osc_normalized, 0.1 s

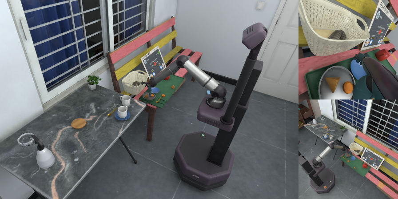R 689 -140 574, 0 0 -100, 57 -82 0, 96, tips 15 -34 108, 21 128 108, 4 129 109, -12 128 107, -30 123 86. Base. Camera -7 1347 1771, 33 -71 -62, -88 -46 7

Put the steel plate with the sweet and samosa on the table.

[0.000, 0.000, -0.066, 0.000, 0.000, 0.000, -1.00, 0.000, 0.000, 0.000, 0.000, -0.006, 0.010, 0.000, -0.008, 0.013, 0.000, 0.000, 0.000, 0.000, 0.000, 0.000, 0.000, 0.000, 0.000]
